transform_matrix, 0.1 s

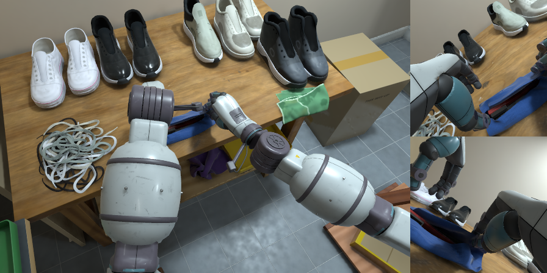R 803 -41 823, 75 10 -65, 64 9 76, 0, tips 21 47 154, 30 64 155, 5 60 154. L 815 115 856, 11 -1 -99, -98 15 -11, 60, tips 21 -17 153, 30 -98 154, 6 -98 155. Base. Camera 310 220 1495, 50 -25 -83, -43 -90 1
right matrix: -0.135 0.644 0.753 0.803 0.991 0.087 0.103 -0.041 0.001 0.760 -0.650 0.823; gripper: 0.000; thumb: 0.021 0.047 0.154; index: 0.030 0.064 0.155; middle: 0.005 0.060 0.154
left matrix: -0.146 -0.983 0.112 0.815 -0.989 0.146 -0.012 0.115 -0.005 -0.112 -0.994 0.856; gripper: 0.060; thumb: 0.021 -0.017 0.153; index: 0.030 -0.098 0.154; middle: 0.006 -0.098 0.155
base: 0.000 0.000 0.000

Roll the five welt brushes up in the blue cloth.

right matrix: -0.136 0.644 0.753 0.803 0.991 0.087 0.104 -0.041 0.002 0.760 -0.650 0.823; thumb: 0.023 0.066 0.148; index: 0.029 0.051 0.150; middle: 0.007 0.055 0.152
left matrix: -0.147 -0.989 -0.007 0.825 -0.989 0.147 -0.002 0.114 0.003 0.006 -1.000 0.854
